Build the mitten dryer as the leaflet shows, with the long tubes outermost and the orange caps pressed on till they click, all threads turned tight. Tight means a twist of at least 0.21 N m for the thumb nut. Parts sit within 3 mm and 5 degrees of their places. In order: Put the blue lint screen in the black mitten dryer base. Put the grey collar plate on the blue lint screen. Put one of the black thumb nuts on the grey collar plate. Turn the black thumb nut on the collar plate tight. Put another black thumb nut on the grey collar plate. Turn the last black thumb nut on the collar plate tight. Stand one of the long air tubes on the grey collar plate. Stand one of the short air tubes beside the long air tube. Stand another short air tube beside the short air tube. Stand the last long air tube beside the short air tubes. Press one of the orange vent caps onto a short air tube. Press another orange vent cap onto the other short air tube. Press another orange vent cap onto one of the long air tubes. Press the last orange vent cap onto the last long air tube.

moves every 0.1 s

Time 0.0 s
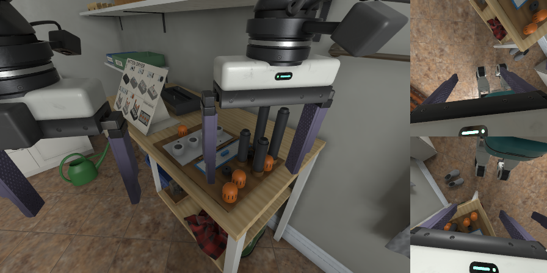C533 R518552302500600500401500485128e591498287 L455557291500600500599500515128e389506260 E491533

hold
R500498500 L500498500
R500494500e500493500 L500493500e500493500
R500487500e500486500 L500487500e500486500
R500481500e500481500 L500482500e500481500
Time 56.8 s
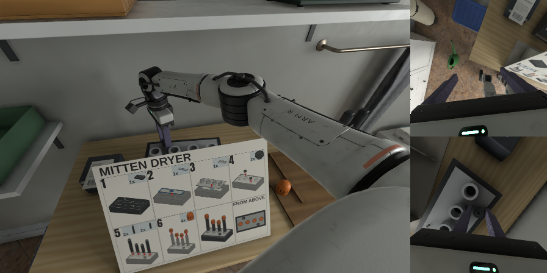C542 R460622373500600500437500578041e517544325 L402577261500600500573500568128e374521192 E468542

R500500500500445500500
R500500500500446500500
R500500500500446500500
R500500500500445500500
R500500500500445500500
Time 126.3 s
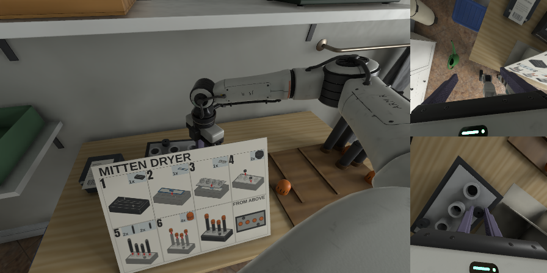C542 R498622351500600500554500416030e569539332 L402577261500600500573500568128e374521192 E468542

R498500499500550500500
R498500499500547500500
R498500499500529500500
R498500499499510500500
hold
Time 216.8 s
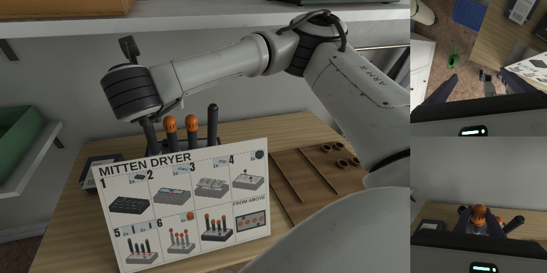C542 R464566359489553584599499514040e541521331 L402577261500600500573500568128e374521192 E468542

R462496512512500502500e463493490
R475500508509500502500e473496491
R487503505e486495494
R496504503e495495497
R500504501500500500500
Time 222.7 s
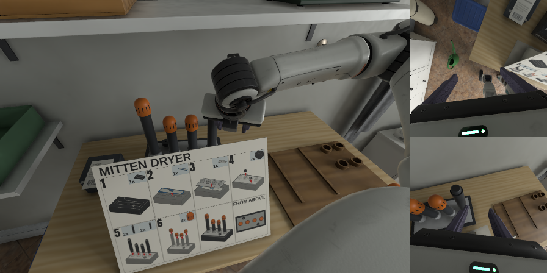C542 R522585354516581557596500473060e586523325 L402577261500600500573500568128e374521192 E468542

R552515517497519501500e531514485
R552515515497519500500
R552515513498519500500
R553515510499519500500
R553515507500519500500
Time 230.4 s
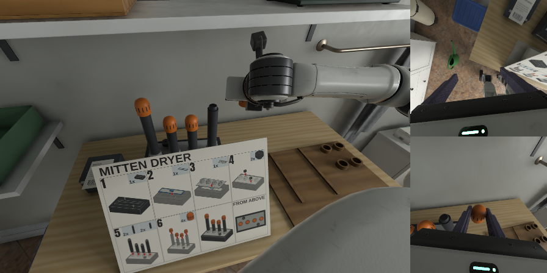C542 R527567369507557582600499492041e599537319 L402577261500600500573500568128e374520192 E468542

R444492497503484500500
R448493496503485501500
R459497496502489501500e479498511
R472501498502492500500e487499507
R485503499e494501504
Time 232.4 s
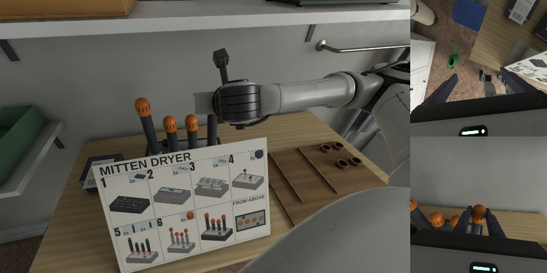C542 R505571370488549586599500513041e586540327 L402577261500600500573500568128e374520193 E468542

hold
hold
R500510501
R500503501
R500496501
R501489500
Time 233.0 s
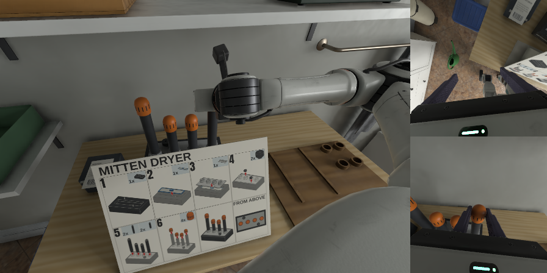C542 R505570369489553584599500513041e586539326 L402576261500600500573500568128e374520192 E468542

R501487500
R500492499
R500497500
hold
hold
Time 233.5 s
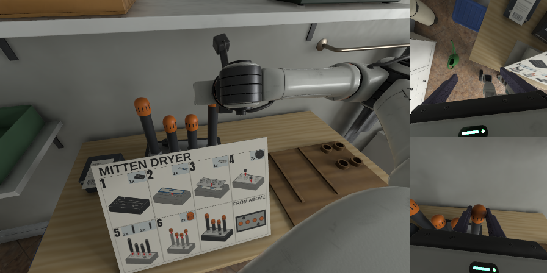C542 R505566369489553584599500513040e586537326 L402576261500600500573500568128e374520192 E468542

hold
R500505499
R500510499
R500512499
R501511500500500500520
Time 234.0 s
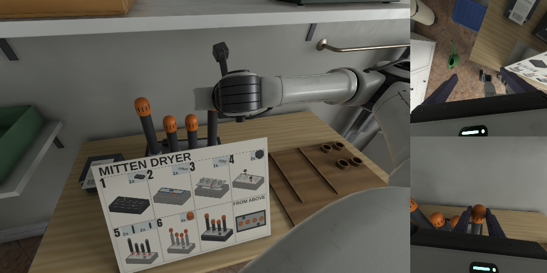C542 R505570369489552584599500513040e586539326 L402576261500600500573500568128e374520192 E468542

R501507500
hold
hold
R500499499
R501494491
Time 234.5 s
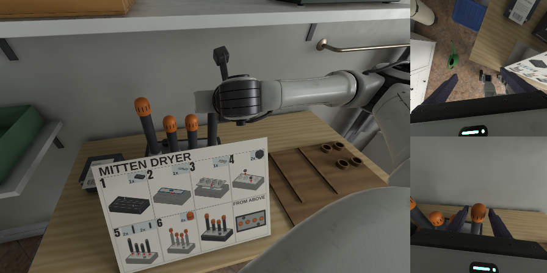C542 R505571368489553584599500513060e586539326 L402576261500600500573500568128e374520192 E468542

R502489482e497493502
R501483475e493489503
R499479472
R494473471e479481508
R490470471e473467507
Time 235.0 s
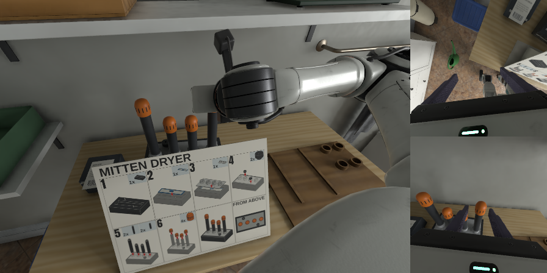C542 R504560354488552584599500514060e581534328 L402577261500600500573500568128e374520192 E468542

R488467471e472455503
R488468472e475452499
R491474477e480459495
R494482484e486470494
R496491492e493484496
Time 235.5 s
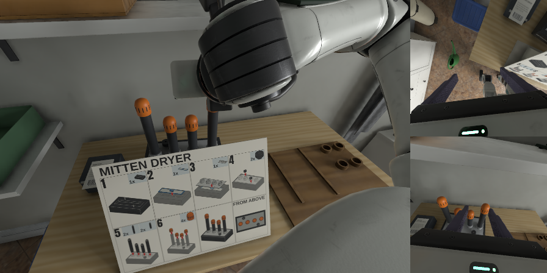C542 R499546342489552585599500513060e569512328 L402577261500600500573500568128e374520192 E468542

hold
hold
R500500500
hold
hold
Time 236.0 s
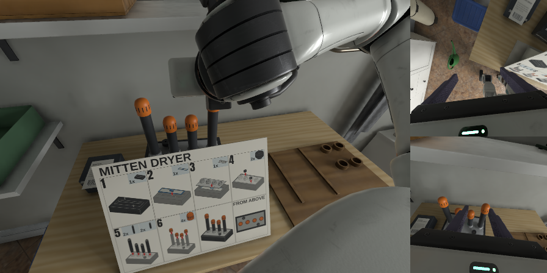C542 R499546342489552584599500513060e569511327 L402577261500600500573500568128e374520192 E468542

hold
hold
hold
hold
hold
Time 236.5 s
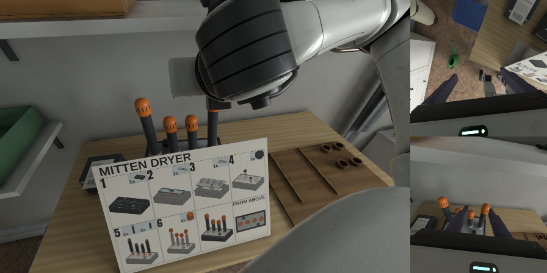C542 R499546342489552584599500513060e568511327 L402577261500600500573500568128e374520192 E468542

done
